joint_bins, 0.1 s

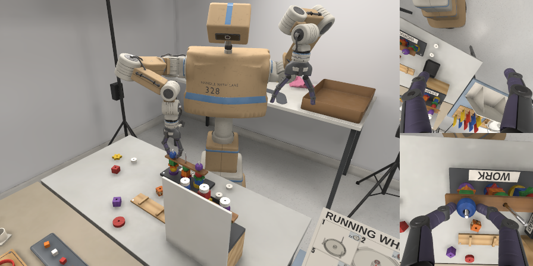R joints 108 30 -118 122 -66 3 120, 324 -225 924, 0 0 -100, 51 86 0, 33, tips 0 -25 146, 0 24 146. L joints 154 16 -131 86 -84 59 50, 376 250 1237, 3 0 -100, -1 100 0, 126, tips 0 75 146, 0 -74 147. Torso joints 531. Base. Camera 1358 -2 1630, -87 -8 -49, -10 99 1

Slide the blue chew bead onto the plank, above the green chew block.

130 129 129 129 127 131 129 89 128 126 128 128 131 128 128 128 128 128 128 128 128 255 128 128 128 128 128 128 128 128 128 128
